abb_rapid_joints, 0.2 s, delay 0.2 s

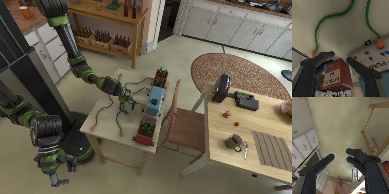R joints 15 -4 132 -39 -85 -120, 461 -409 192, 36 -17 -92, -12 96 -23, 29, tips 0 -23 146, 12 22 147, -12 22 147. L joints -29 10 102 -40 -85 -99, 578 32 105, 31 -16 -94, 62 78 8, 28, tips 0 23 146, 12 -22 147, -12 -22 147. Torso joints 654. Base. Camera 723 -452 877, -7 63 -77, 96 25 12
T_ROB_R: MoveAbsJ [15.4,-4.3,132.5,-39.4,-85.2,-120.3], vmax, fine, tool0;
T_ROB_R: g_MoveTo 28.7;
T_ROB_R: Set_thumb [0.0,-23.5,145.7];
T_ROB_R: Set_index [11.5,22.3,146.5];
T_ROB_R: Set_middle [-11.5,22.3,146.6];
T_ROB_L: MoveAbsJ [-28.6,10.5,101.9,-40.1,-84.6,-99.3], vmax, fine, tool0;
T_ROB_L: g_MoveTo 28.5;
T_ROB_L: Set_thumb [0.0,23.3,145.6];
T_ROB_L: Set_index [11.5,-22.1,146.6];
T_ROB_L: Set_middle [-11.5,-22.3,146.7];
Set_torso [653.9];
Set_base [0.0,0.0,0.0];

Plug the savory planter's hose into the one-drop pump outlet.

T_ROB_R: Set_thumb [0.0,-24.0,145.6];
T_ROB_R: Set_index [11.5,22.0,146.4];
T_ROB_R: Set_middle [-11.5,22.7,146.5];
T_ROB_L: MoveAbsJ [-34.2,16.3,94.4,-34.8,-82.7,-112.9], vmax, fine, tool0;
T_ROB_L: g_MoveTo 28.1;
T_ROB_L: Set_thumb [0.0,23.4,145.6];
T_ROB_L: Set_index [11.5,-22.2,146.5];
T_ROB_L: Set_middle [-11.5,-22.5,146.7];
Set_base [0.1,0.0,0.0];
